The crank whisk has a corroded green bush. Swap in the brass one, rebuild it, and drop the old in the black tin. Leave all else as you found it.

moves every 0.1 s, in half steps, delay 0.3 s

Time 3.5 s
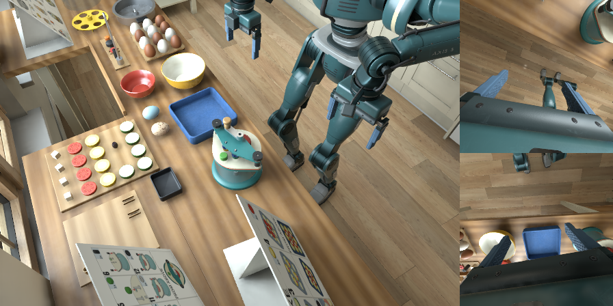C553 R507664473500600500564500423110e482598544 L569659384499600499436500577110e643595400

hold
E490503
E465509
E432517
E405524
E395527
E407524
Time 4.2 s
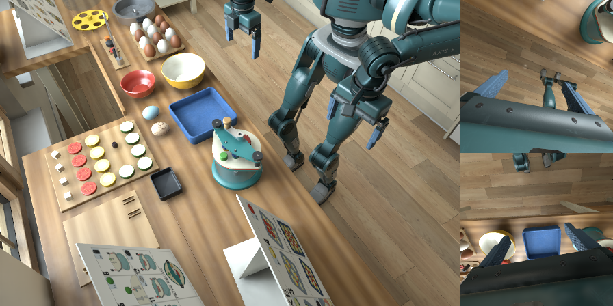C553 R507664473500600500564500423110e482598544 L569659384499600499436500577110e643595400

E437516
hold
hold
hold
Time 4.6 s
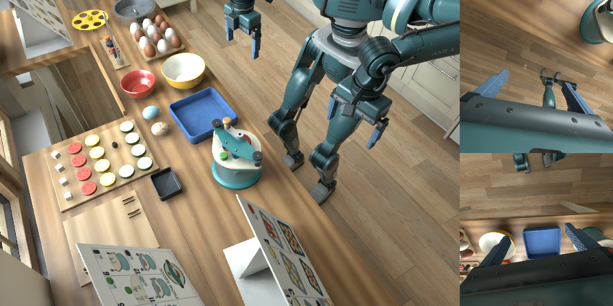C553 R507664473500600500564500423110e482598544 L569659384499600499436500577110e643595400

hold
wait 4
L503498497500498500500
L507494494499496502500
L513490490499492504500
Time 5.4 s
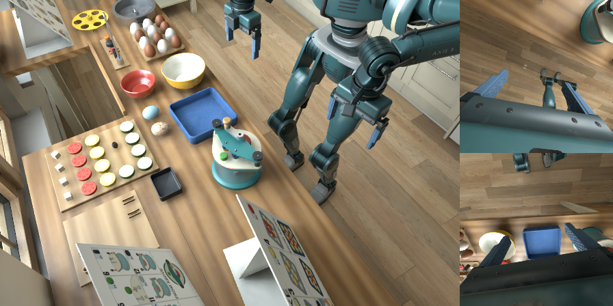C553 R507664473500600500564500423110e482598544 L569659384499600499436500577110e643595400

L517486489500490504500
L520484486500488504500e525500508
L523482485500486506500e526498510
L525480484502484507500e534504511
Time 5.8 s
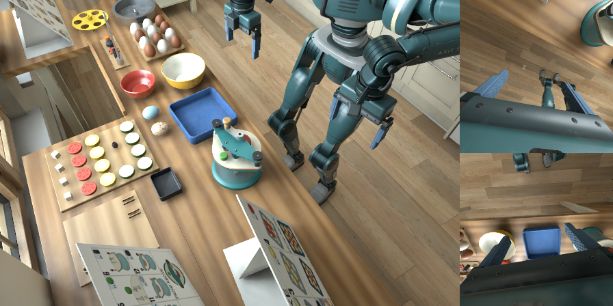C553 R507664473500600500564500423110e482598544 L571658383498600499433499574110e645595400

L530480484503484508500e539514509
L532480483503482510500e541516510
L531480486504482512500e542518512
L532482489506480513500e544522513
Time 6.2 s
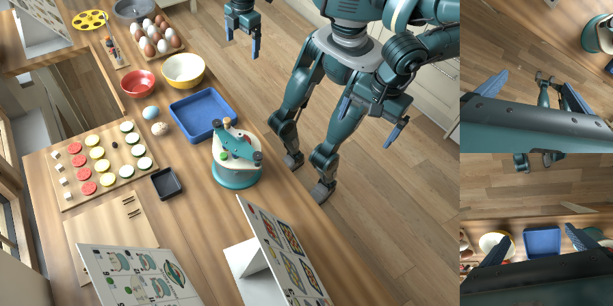C553 R507664473500600500564500423110e482598544 L575654380494600499427496568110e651596402

L531484491508480514500e543532510
L529486492508480514500e541536510
L523488496509480514500e539538511
L519490501512482518500e535544509
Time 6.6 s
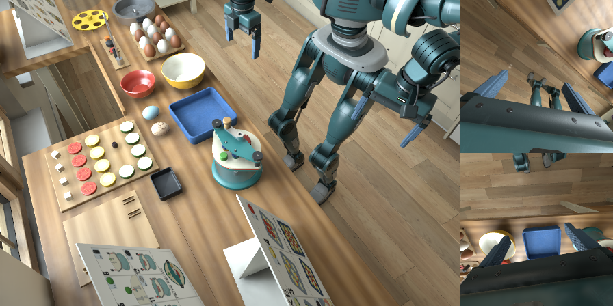C553 R507664473500600500564500423110e482598544 L582650377485599501419487557110e660600404

L513492505514486518500e528554505
L506494507514488518500e523558502
L496496511516490519500e511560498
L485494516516492519500e506560496
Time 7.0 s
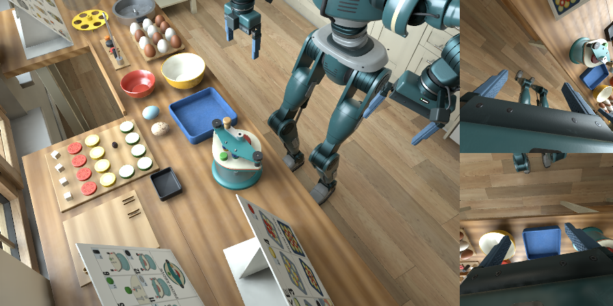C553 R507664473500600500564500423110e482598544 L588647377471596506414471543110e668609406

L479494520516496519500e498560495
L471492525516500519500e487560489
L463492529517504517500e476558484
L454488531516508515500
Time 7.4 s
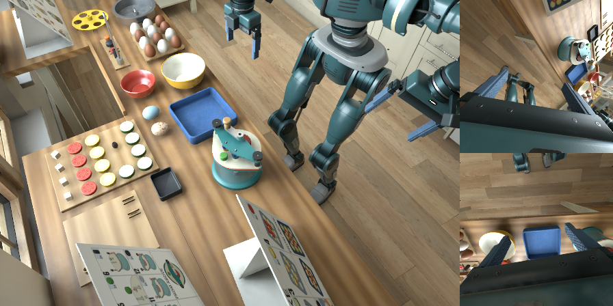C553 R507664473500600500564500423110e482598544 L587646379459590513416457534110e671622406

L451492532513512511500
L448494534510514508500e449536476
L448498535507516503500e447524477
L450500536505518498500e443512476
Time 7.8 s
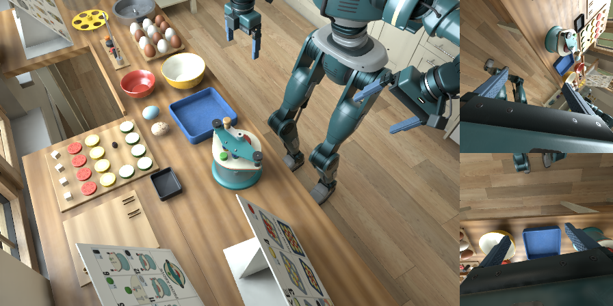C553 R507664473500600500564500423110e482598544 L580645384449582524423443529110e666634403

L450504536500520494500e437506475
L450506534497522492500e436502477
L453504533493522491500e435492479
L457502533490520487500e441478481
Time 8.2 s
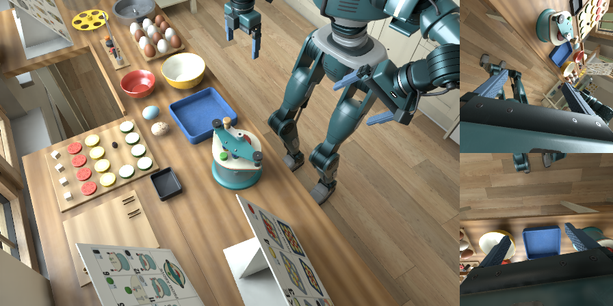C553 R507664473500600500564500423110e482598544 L567644393451580536428440536110e655639398

L460498532488520487500e440468483
L463496529484520485500e443466487
L468494526482518485500e446464490
L472492523482516485500e447458492
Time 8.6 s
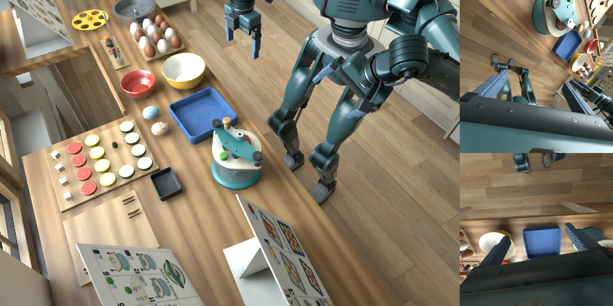C553 R507664473500600500564500423110e482598544 L558645400464585538430448550110e642638393

L476490518480514486500e453456495
L480490514480512486500e457458500
L485488511480510486500e465454501
L488488508479508488500e469458503
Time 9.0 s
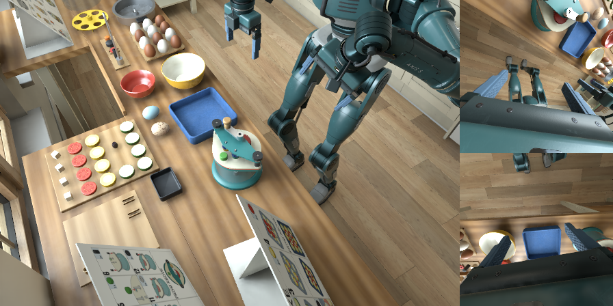C553 R507664473500600500564500423110e482598544 L551644405479593531433463564110e630630391

L490486505479506488500e473460504
L493488502481504488500e476460506
L494488500482504491500e478466507
L496488499486504492500e484470507
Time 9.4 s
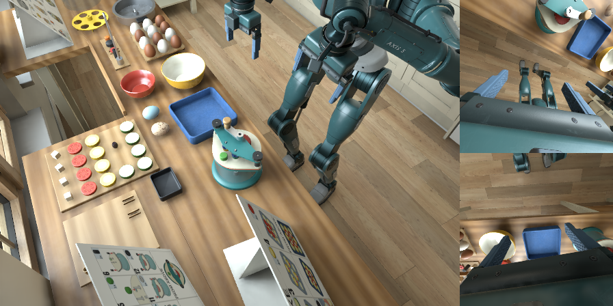C553 R507664473500600500564500423110e482598544 L548641407489597519434478572110e622621391

L498490499488502493500e489470506
L498490499490500494500
L498492499491500496500
L499496497494500498500
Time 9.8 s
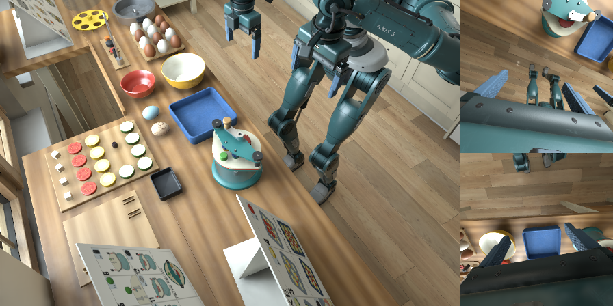C553 R507664473500600500564500423110e482598544 L547639407497600506436494576110e617613393

hold
hold
hold
B502500502
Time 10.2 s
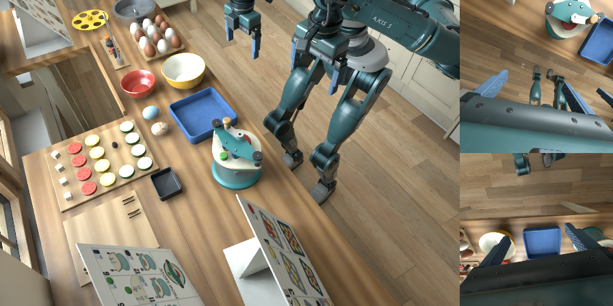C553 R507664473500600500564500423110e482598544 L547637407500600500436500577110e615610393

B509501511
L500500500 B521502526
B533503542
B544505554
B553506565
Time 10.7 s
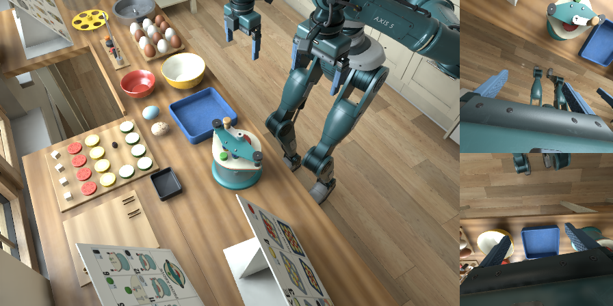C553 R506664470500600500565500424110e480598542 L548637405500600500434500575110e616610393

B558507572
B561508576
B561508575
B557508571
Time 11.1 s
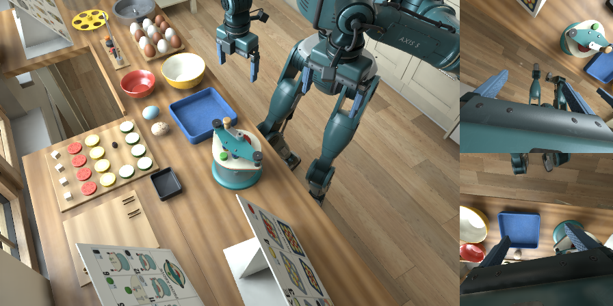C553 R503664442500600500577500436110e467598512 L554637384500600500423500564110e623610384

B550506563
B541505553
B532503540
B520502525
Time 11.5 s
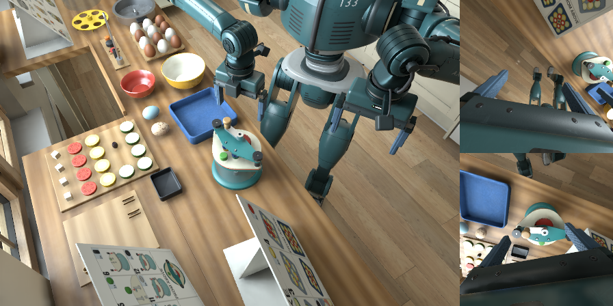C553 R505664404500600500589500454110e456598465 L568638358500600500411500546110e635610373

hold
hold
hold
hold
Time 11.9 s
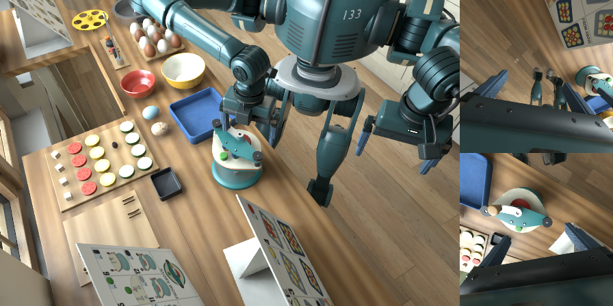C553 R510664386500600500593500463110e454598437 L577638347500600500407500536110e643610368

hold
hold
hold
hold
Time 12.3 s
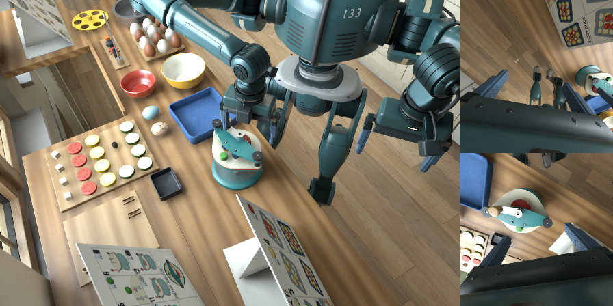C553 R510664387500600500593500463110e454598437 L577637348500600500407500536110e643610369

hold
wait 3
R492502496500510500460
R481504490500522500460
R470506483502536499460
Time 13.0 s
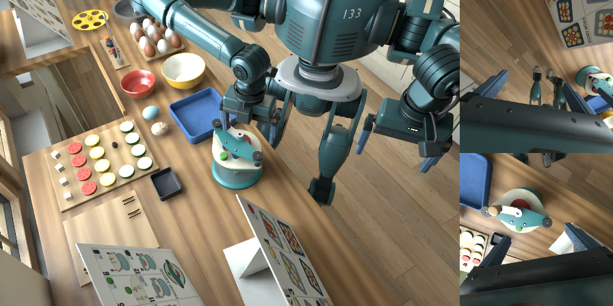C553 R510664387500600500593500463110e454598437 L577637348500600500407500536110e643610369

R462508480502548499460
R452512475500560497460
R443514470500570497460e491504511
R440514467502574499500
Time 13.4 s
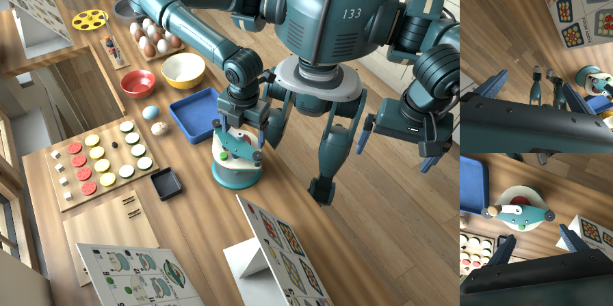C553 R505665384501600501584500446084e453599437 L577637348500600500407500536110e643610369

R440512467502576499500
R439514468502576499500
R438514466500576497500
R438518464498576494500
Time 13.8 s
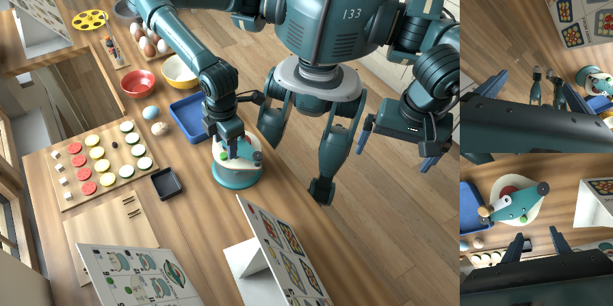C553 R495667379502600501554499416053e451600439 L577637348500600500407500536110e643610369

R439524462495576491500e491510508
R437532459490574488500
R437538456483574483500
R436542455480572480500
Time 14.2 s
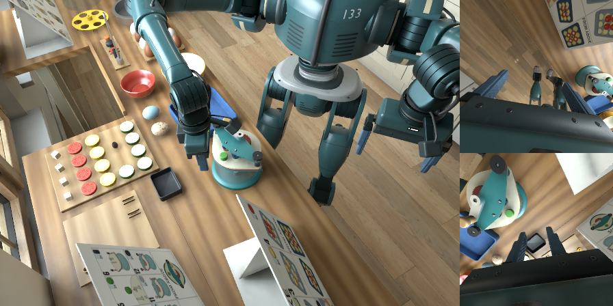C553 R482670371505600499501499400040e449603440 L577637348500600500407500536110e643610369

R437542454479570478500
R436542452478570477500
R436544452478572477500
R433542452478570480500
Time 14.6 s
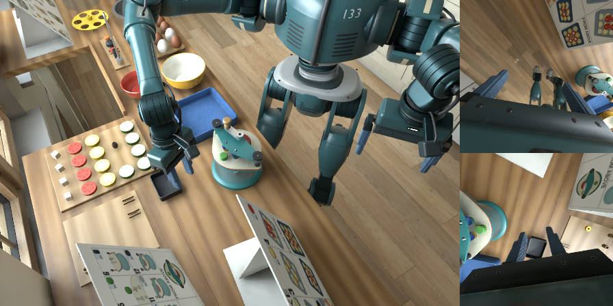C553 R468679361514597483444493417040e446608443 L576637348500600500407500536110e643610369

R433542452476570481500e494526502
R435538448473568486500
R435536445469568492500
R442532447467562499500e509516482
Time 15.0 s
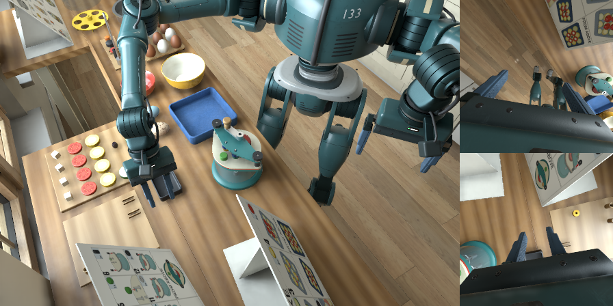C553 R454688351515591460410496457040e442616445 L577637348500600500407500536110e643610369

R447526450467554501500e510522478
R455522456471546503500e510532478
R461518460476542502500e510540478
R469514466479536502500
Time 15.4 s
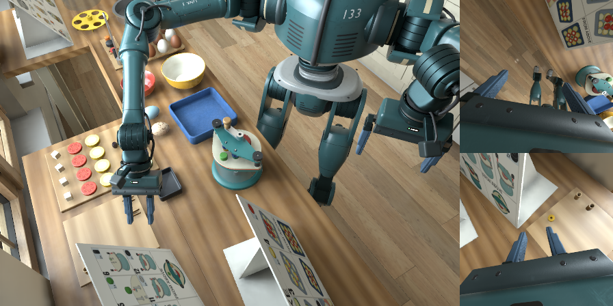C553 R441695340496579439400497503040e443620443 L577637348500600500407500536110e643610369

R477512475483528501500
R486506486488516502500
R492502494
R499500498498502501500
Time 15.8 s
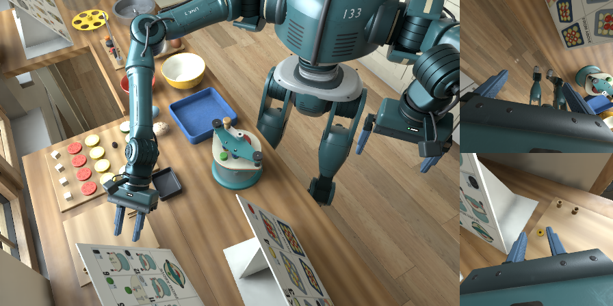C553 R433699333476568431405499532040e445627439 L577637348500600500407500536110e643610369

hold
hold
hold
hold
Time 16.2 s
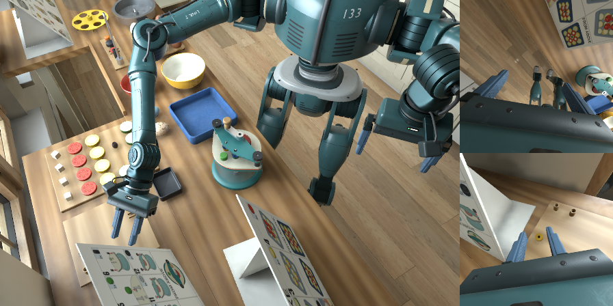C553 R432700332472566430407500537040e446630438 L577637348500600500407500536110e643610369

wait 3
R500520497
R498542494
R495552488
R493548485
R496536485
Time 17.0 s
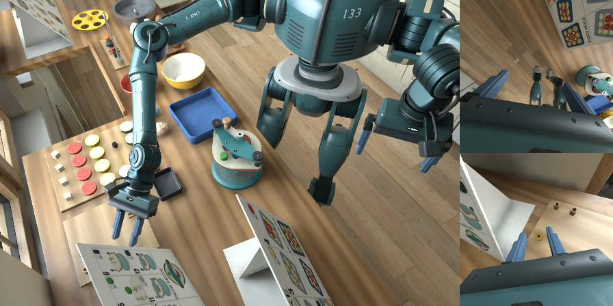C553 R432701332472566430407500537040e447631438 L577637348500600500407500536110e643610369

R495524488
R496512493
hold
hold
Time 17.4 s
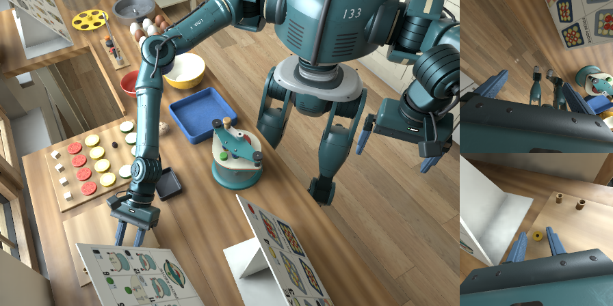C553 R431712329473566430407500536040e451638433 L577637348500600500407500536110e643610369

R498500501500500500475
hold
hold
R500500500
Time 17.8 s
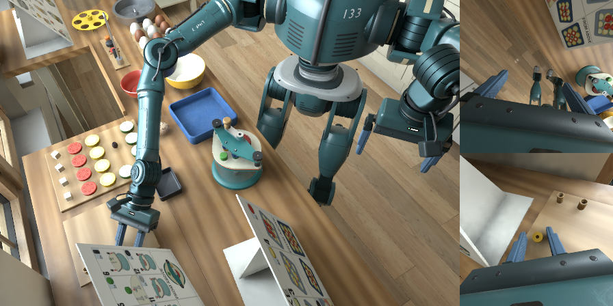C553 R431713328473566430407500536040e452640432 L577637348500600500407500536110e643610369

hold
hold
R500500500500500500495
hold
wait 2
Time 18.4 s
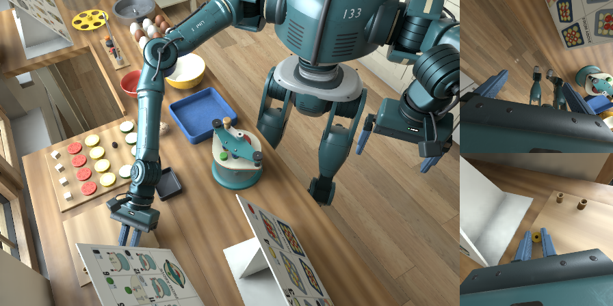C553 R431713328473566430407500536019e452640432 L577637348500600500407500536110e643610369

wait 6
R508484506
R520466514500498500500e477470519
R542456525502490499500
R561462535502480499500
R579474541500472500500
R590488542500464500500
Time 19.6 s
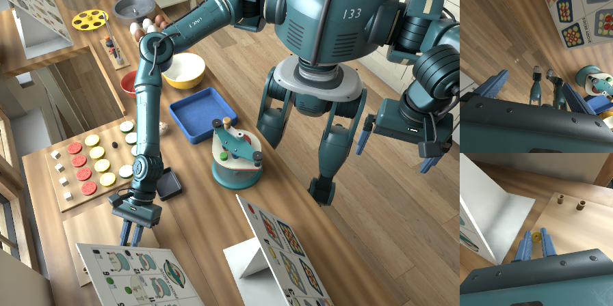C553 R433708330473566430406500535019e450637434 L577637348500600500407500536110e643610369

R600498538502456499500e482480528
R602504531502450499500e492474512
R605510529500448500500e498480501 Le500500500
R602516524500448500500e504484492
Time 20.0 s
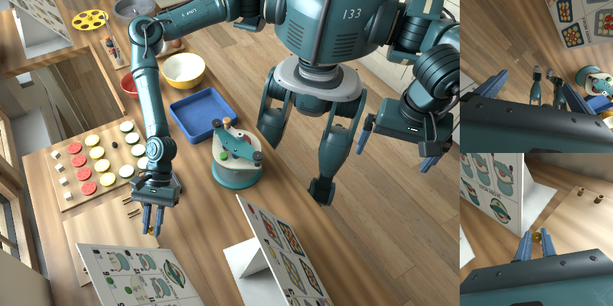C553 R448703338486566426402500518019e443632444 L577637348500600500407500536110e643610369

R584524518502458499500
R561530514500472497500
R536536512500486500500
R516538507500494500500
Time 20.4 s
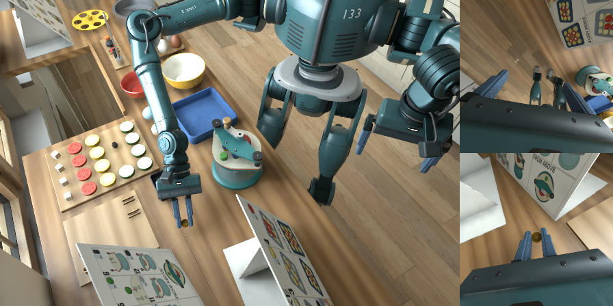C553 R469705344513566426402500482019e442628445 L577637348500600500407500536110e643610369

R505532503
R503522500
R500512500
hold
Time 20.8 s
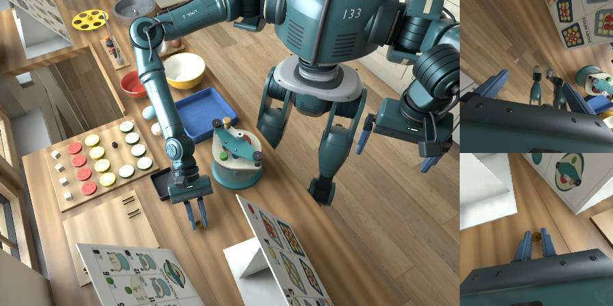C553 R478713346524566429405500469019e443631443 L577637348500600500407500536110e643610369

hold
hold
R500500500500500500500
hold
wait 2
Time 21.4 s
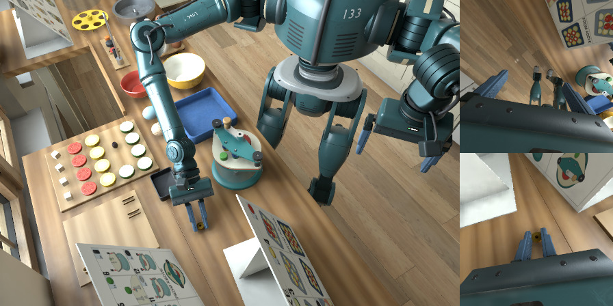C553 R478714346524566429405500469019e443634443 L577637348500600500407500536110e643610369

R499500498500500500517
hold
hold
hold
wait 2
